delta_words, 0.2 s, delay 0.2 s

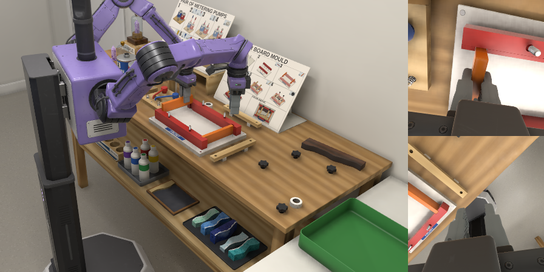R 128 696 1360, 0 100 0, 6 0 -100, 26. L -51 876 1786, 0 100 0, 64 0 -77, 14. Base. Camera 958, 2 51 86, 100 -4 0

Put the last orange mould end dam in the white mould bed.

R right 0 L left 1 down 28 tipaway 0 close 14 B500500500
